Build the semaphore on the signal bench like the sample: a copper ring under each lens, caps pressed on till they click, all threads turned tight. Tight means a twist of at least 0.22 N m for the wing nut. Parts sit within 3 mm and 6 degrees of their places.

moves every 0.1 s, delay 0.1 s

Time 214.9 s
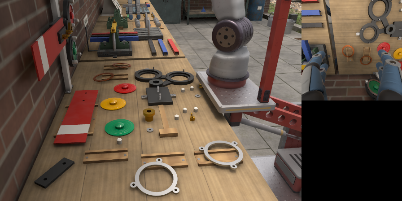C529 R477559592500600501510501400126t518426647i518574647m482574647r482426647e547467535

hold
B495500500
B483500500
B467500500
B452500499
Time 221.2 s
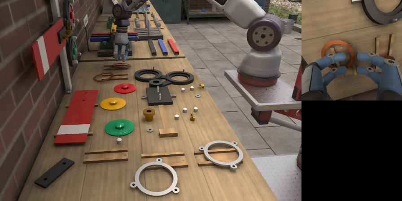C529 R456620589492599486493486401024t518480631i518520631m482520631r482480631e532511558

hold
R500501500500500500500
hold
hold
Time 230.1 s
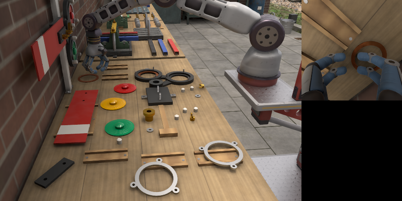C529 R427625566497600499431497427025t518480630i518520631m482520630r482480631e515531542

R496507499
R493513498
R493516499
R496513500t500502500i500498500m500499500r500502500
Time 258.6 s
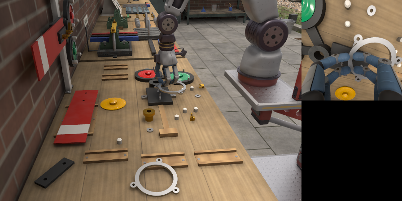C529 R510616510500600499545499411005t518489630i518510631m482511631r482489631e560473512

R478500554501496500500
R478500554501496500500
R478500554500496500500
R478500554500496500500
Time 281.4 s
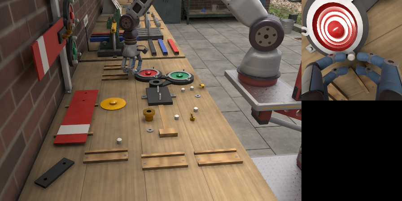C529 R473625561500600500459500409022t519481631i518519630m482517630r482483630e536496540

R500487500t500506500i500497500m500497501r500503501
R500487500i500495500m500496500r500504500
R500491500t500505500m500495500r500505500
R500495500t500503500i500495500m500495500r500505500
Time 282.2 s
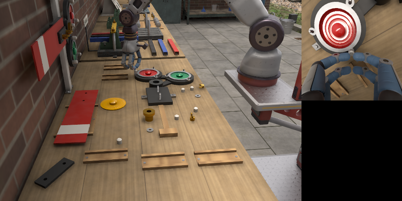C529 R473620561500600500459500409003t519490631i518510631m482508630r482492630e538493539

R500506500t500504500i500495500m500496500r500504500
R500508500t500504500i500496500m500497500r500503500
R500509500t500502498i500495497m500495497r500505497
R501511500t500510493i500484489m500482487r500518487
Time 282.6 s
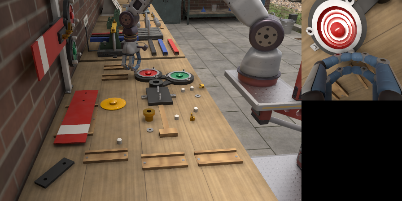C529 R473622562500600500459500409000t519494630i518506630m482506631r482494631e537494540

R501514500t500517487i500474479m500472476r500527476
R501516500t500520485i500470475m500469471r500531471
R501516500t500518487i500471477
Rr500530472
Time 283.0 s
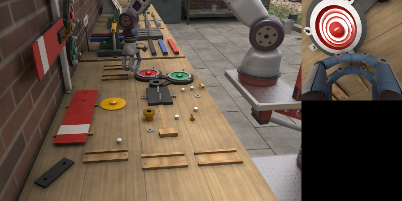C529 R473623561501600500458500409000t519496626i518506627m482505630r482495630e536495540

hold
Rt500518488
hold
R501511500t500516490i500473482m500473476r500527476
R501502500t500506497i500486493m500486488r500514488
R502494499501501502500t500494502i500503501m500504498r500496498
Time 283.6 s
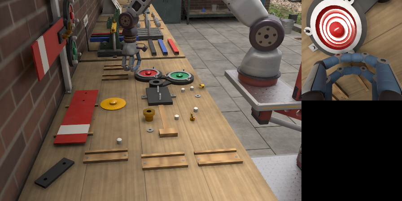C529 R473623561501600499458500409000t519495627i518505627m482505630r482495630e536495540

R503486497501503502500t500489503i500510503m500511501r500489501
R506478489501509501500t500495503i500506503m500505502r500495502
R511475477500518500500t500496502i500506502m500506502r500494502
R518478465500527500500t500495501i500506501m500506501r500494501
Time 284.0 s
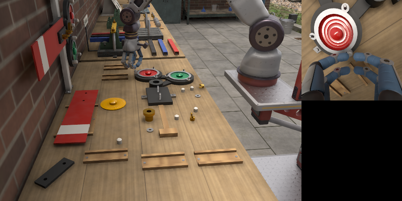C529 R475615557500600500447500415009t519487631i518512630m482512631r482488630e542489536

R521485457500533500500t500492500i500508500m500508500r500492500
R523492454500535500500
R523496453500536500500i500504500
R524498454500537499500
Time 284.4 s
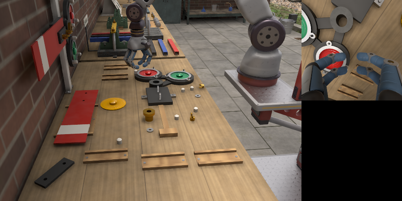C529 R484611539499600500414500449024t519480631i518520630m482520631r482480630e549481526

R523500453500537499500m500501500
R523500454500537500500
R523500453500537500500
R524500454500537500500
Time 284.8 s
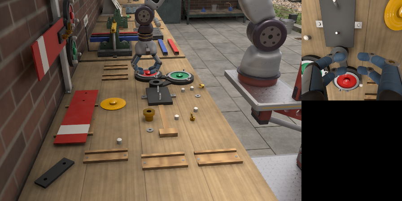C529 R494611520500600501400500498025t519479631i518520630m482520631r482480630e554476516

R524500453500537500500
R524500454500537500500
R523500454499537500500
R523500454499537500500
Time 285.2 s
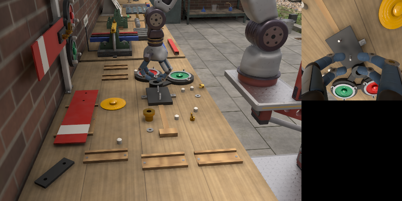C529 R504611501500600501412500548025t519479631i518520630m482520631r482480630e560473507

R523500453500537500500
R523500453500537500500
R523501454500537500500
R523503454500537500500
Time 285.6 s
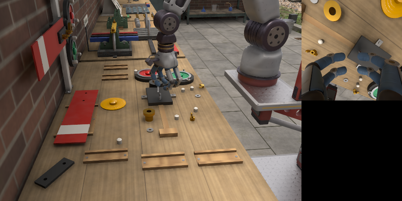C529 R513611482500600501447499585025t519479631i518520630m482520631r482480630e565472498

R523507454500537500500
R522513456499535500500
R520522461499532500500
R515526470500525500500
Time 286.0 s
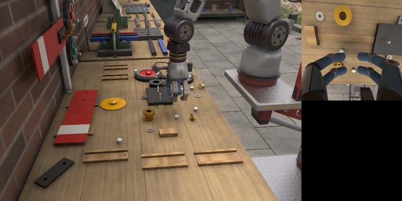C529 R522616464500600500493500600025t519479631i518520630m482520631r482480630e565474488

R510525481500515500500
R505518491499507500500
R502509497499503500500
hold
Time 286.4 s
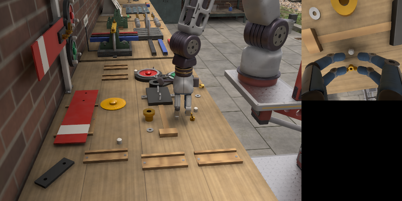C529 R525624458500600500508500600025t519479631i518520630m482520631r482480630e561478482

hold
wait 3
R499499500
hold
hold
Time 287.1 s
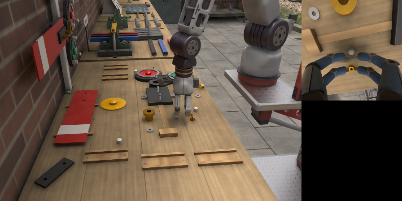C529 R524624458500600500508500600025t519479631i518520630m482520631r482480630e561478482

hold
R501510500
R501518500t500502500i500498500m500498500r500501500
R501521500t500506500i500495500m500495500r500505500
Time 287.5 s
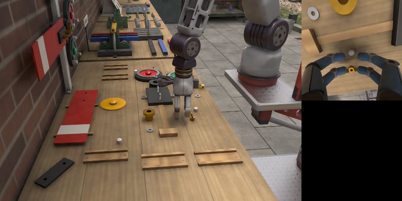C529 R525627458500600500508500600024t519480631i518520630m482520631r482480630e559480480

R500515500m500495500
R500509500i500495500m500495500r500505500
Rt500503500i500495500m500495500r500505500
Ri500495500m500495500r500504500
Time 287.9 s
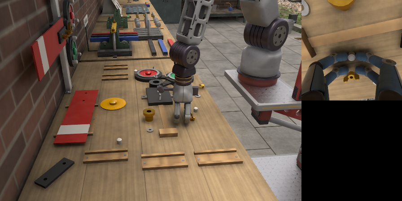C529 R525631458500600500508500600013t519485631i518515631m482514631r482486630e556482478

Rt500499499i500498499m500498499r500501499
Rt500502497i500495496m500496496r500504497
Rt500505496i500491494m500493495r500507495
R500499500m500493496r500507496
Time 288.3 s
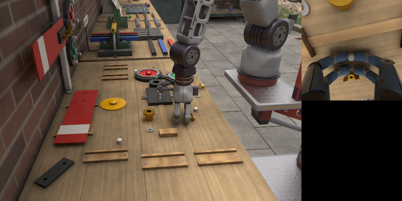C529 R525631458500600500508500600011t519485629i518513629m482509627r482491628e556482478

R500491501t500507498i500491497m500494498r500506498
R499482504i500491497
R497474515t500507497i500490496m500496499r500505499
R495472527i500489495
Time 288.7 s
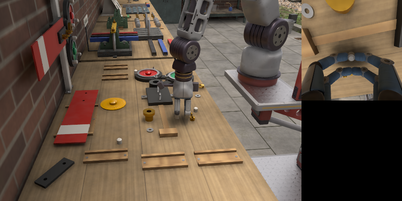C529 R524624462500600500508500600011t519486630i518513630m482506627r482494627e560478483

R493477540
R492485547
R491492552
R491496554
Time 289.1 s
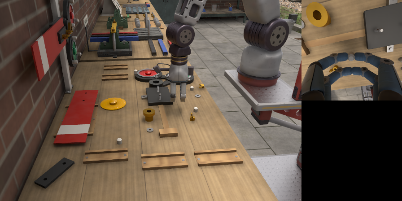C529 R521618479500600500508500600010t519486630i518513630m482506628r482494628e563473495

R490499555
R490500555t500506497i500491495m500496498r500503498
R490500555
R490500555
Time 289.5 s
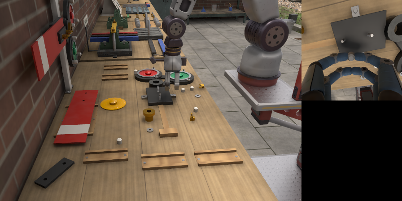C529 R517618501500600500508500600010t519486630i518513630m482506628r482494628e562472507

R490500556m500497498
R490500556500500500500
R490501555
R491501553
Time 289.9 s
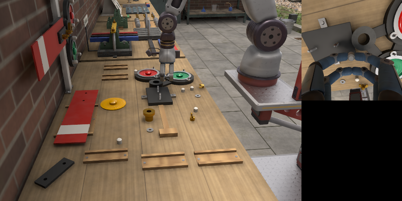C529 R513618524500600499508501600010t519486630i518513630m482506628r482494628e559473520

R491503552
R491504549
R493506538
R496505524
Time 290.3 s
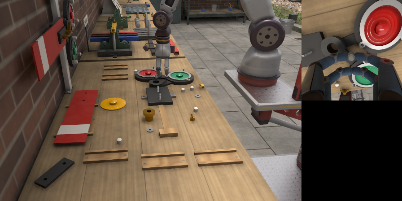C529 R510619544500600499508501600010t519486630i518513630m482506628r482494628e557476530

R498504513
R498502507
hold
hold
